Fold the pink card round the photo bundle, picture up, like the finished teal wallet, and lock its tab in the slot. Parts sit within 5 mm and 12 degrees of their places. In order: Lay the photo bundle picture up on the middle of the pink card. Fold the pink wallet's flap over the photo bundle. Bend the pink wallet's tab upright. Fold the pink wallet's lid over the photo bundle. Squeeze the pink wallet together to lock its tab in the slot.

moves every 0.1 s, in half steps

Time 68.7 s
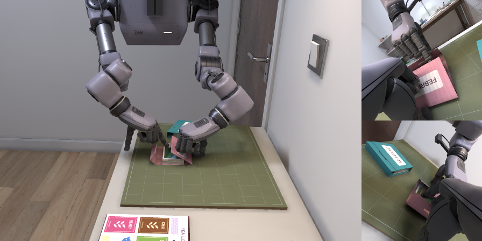C524 R478622479508600499600492501073t515488623i526607624m505544574r489540566l473537559e442591554 L508626473478597493594523526009t516481608i522458563m505457574r489460566l473462560e529582558

Ri500501499 L492508506502500502500
Ri500501499 L492508506
Ri500501499 L492506506
L490504506
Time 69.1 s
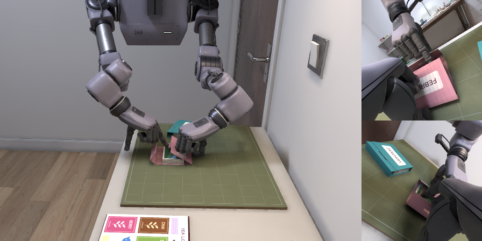C524 R478622479508600499600492501073t515488623i526607624m505544574r489540566l473537559e442591554 L507626473477597493594524526009t515482608i522458563m505457574r489460566l473462560e529582558

L490504506
hold
L492504504
Ri500502499
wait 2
L494502504500502504500
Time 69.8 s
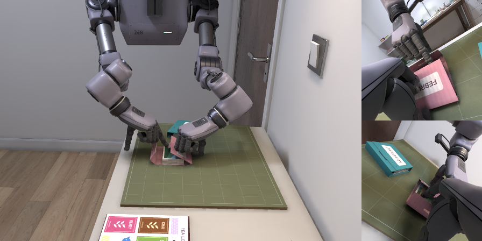C524 R478622479508600499600492501073t515488623i526607624m505544574r489540566l473537559e442591554 L507626473477597493593524526009t515482609i522458563m505457574r489460566l473462560e529582559

L494500504498502508500
L494496504498500510500
L494494504497500514500
L496492504495500516500
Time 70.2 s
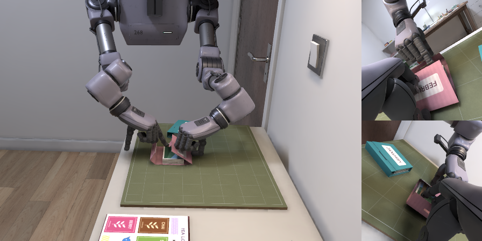C524 R478622479508600499600492501073t515488623i526607624m505544574r489540566l473537559e442591554 L506625473470595492591532525011t515483609i522458563m505457574r489460566l473462560e530583559

L496492504495500518500
L494494504497500514500
hold
hold
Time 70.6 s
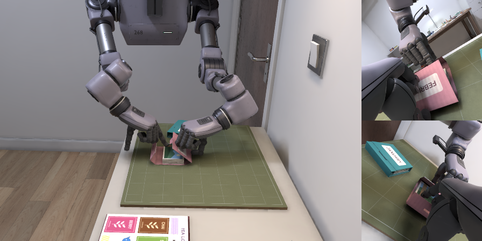C524 R478622479508600499600492501073t515488623i526607624m505544574r489540566l473537559e442591554 L506623473463593490589538525011t515483609i522458563m505457574r489460566l473462560e532584560

L498502502500500500500
hold
hold
Ri500501499
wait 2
Ri500501499 L496498504498500508500
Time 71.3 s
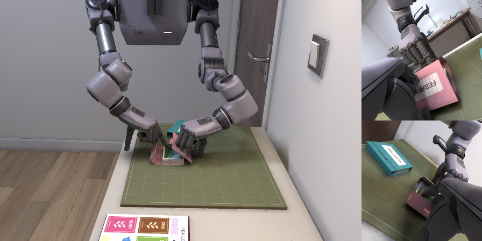C524 R478622479508600499600492501073t515488623i526608623m505544574r489540566l473537559e442591554 L506623473463592490589538525010t515483609i522458563m505457574r489460566l473462560e533584560

L494492504495500516500
L492490504495500522500
Ri500501499 L490490504495500524500
Ri500501499 L488494503495500524500
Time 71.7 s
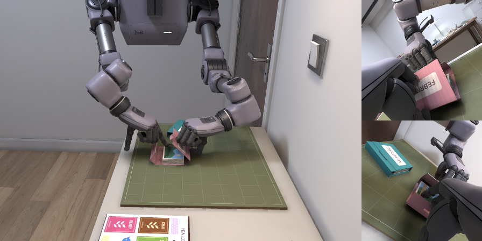C524 R478622479508600499600492501073t515488623i526607624m505544574r489540566l473537559e442591554 L505621473451586487583551523010t515482609i522458563m505457574r489460566l473462560e535585561

Ri500501499 L486498503495500520500
L486502503495500512500
L490504504498500506500
L498504502500500502500
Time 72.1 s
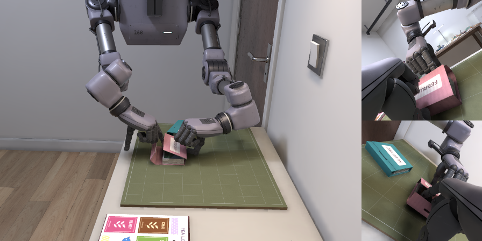C524 R478622479508600499600492501073t515488623i526607624m505544574r489540566l473537559e442591554 L503621473445582485579557522010t515482609i522458563m505457574r489460566l473462560e536586562

L504506502502500500500
L510504502502500498500
Ri500500499 L516504501500500496500
L514502501500500496500
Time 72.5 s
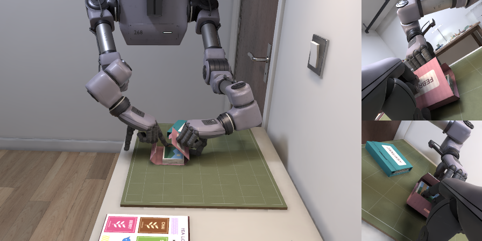C524 R478622479508600499600492501073t515488623i526608623m505544574r489540566l473537559e442591554 L505622473447583485580555522009t516482609i522458563m505457574r489460566l473462560e537585561

hold
hold
hold
R500498502500500502500
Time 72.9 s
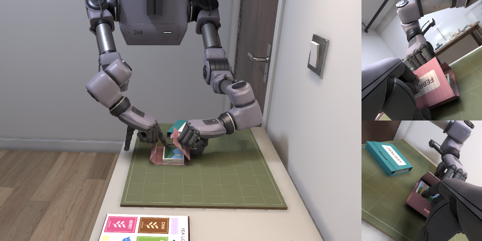C524 R478622479508600499600492501073t515488623i526607624m505544574r489540566l473537559e442591554 L506622473447584486581555522009t516482609i522458563m505457574r489460566l473462560e538585561

R500496502498500502500
R500494502i500501499
R500486502500500504500
R500478500
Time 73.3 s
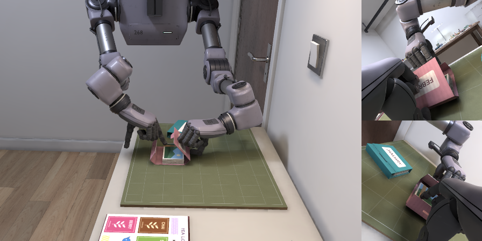C524 R478620479507600499600493501071t515488623i526604625m505544574r489540566l473537559e443591554 L506622474447584486581555522009t516482609i522458563m505457574r489460566l473462560e538585561

R498472498500504502500i500502499
R490468500500514502500i500501500
R480466499502524504500
R466478492502520506500
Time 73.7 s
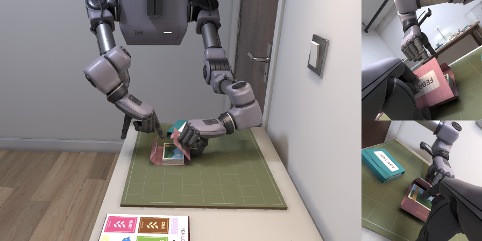C524 R475613479505600498599495489071t515488623i526604625m505544574r489540566l473537559e443591554 L506622474447584486581555522009t516482609i522458563m505457574r489460566l473462560e538585561

R455490486502510508500
R447502481502504508500
R453510482502502508500
R471522487
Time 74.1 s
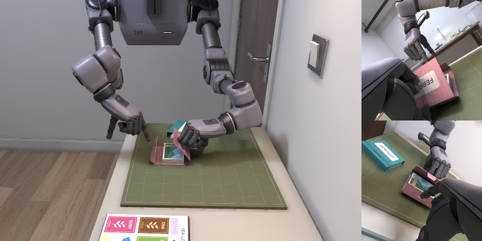C524 R465614475499600500599501486071t515488623i526605625m505544574r489540566l473537559e438590552 L506622474447584486581555522009t516482609i522458563m505457574r489460566l473462560e538585561

R490530492500500504500
R500538496500500504500
R500536496500500504500
R500528498
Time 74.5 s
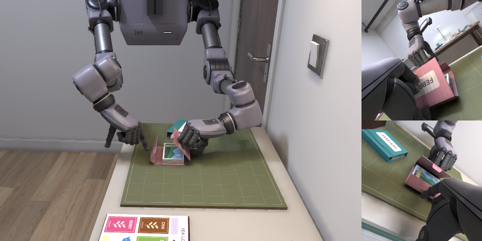C524 R464621474497600500599503486071t515488623i526605625m505544574r489540566l473537559e437591552 L506622474447584486581555522009t516482609i522458563m505457574r489460566l473462560e538585561

R500518498500500502500
R500510500
hold
hold
hold
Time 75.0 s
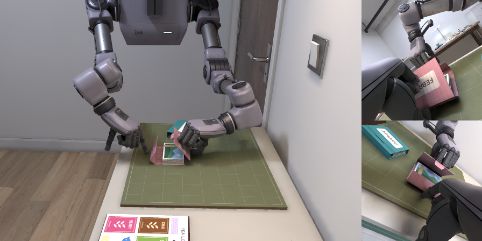C524 R464623474496600500599504486071t515488623i526605625m505544574r489540566l473537559e438591552 L506622474447584486581555522009t516482609i522458563m505457574r489460566l473462560e538585561

Rl500499496
hold
Rl500499496
hold
hold
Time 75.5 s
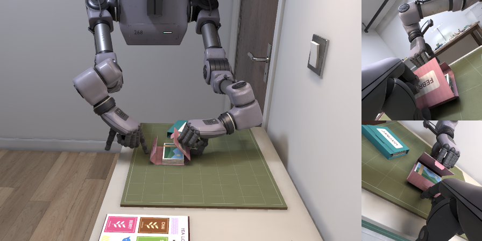C524 R464623474496600500599504486071t515488623i526605625m505544574r489540566l473536555e438591552 L506622474447584486581555522009t516482609i522458563m505457574r489460566l473462560e538585561

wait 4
R506500496 L498500498
R512500497502500500500 L496500496
R516498497 L496500496
R514496499 L496500498
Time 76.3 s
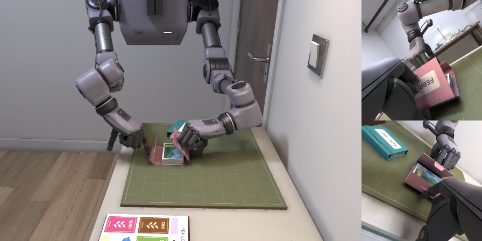C524 R466623474496600501599504486071t515488623i526604625m505544574r489540566l473536555e439590551 L506622473447584486581555522009t516482609i522458563m505457574r489460566l473462560e537584560

R514496501 L496502500500500498500
R514496501 L496502500500500496500
R512496499 L494502500502500494500
R510498498 L494502500
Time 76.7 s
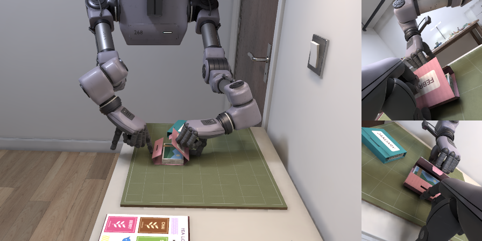C524 R469622474496600501599504486070t515488623i526602625m505544574r489540566l473536555e441589551 L505622473449585486582552523009t516482609i522458563m505457574r489460566l473462560e536584560

L494500500500500496500
R504500500 L496502500500500496500
hold
hold
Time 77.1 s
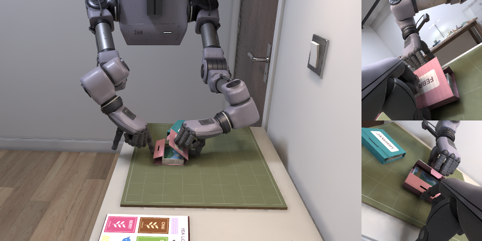C524 R470622474496600501599504486070t515488623i526602626m505544574r489540566l473536555e441589551 L504622473451586487583550523009t516482609i522458563m505457574r489460566l473462560e535584560

R502500500
hold
hold
hold
hold
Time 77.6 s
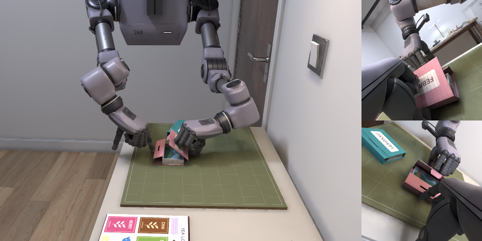C524 R470622474496600501599504486070t515488623i526602626m505544574r489540566l473536555e441589551 L504622473451586487583550523009t516482609i522458563m505457574r489460566l473462560e535584560

L498498498
hold
hold
L500500500
hold
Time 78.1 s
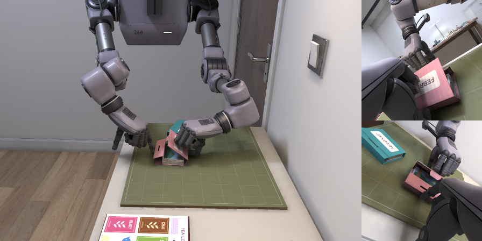C524 R470622474496600501599504486070t515488623i526602626m505544574r489540566l473536555e441589551 L504622473451586487583550523009t516482609i522458563m505457574r489460566l473462560e535584560

L500502500500500496500
R502500500 L498502500502500494500
R504500500 L494502500502500490500
L492504500505500486500
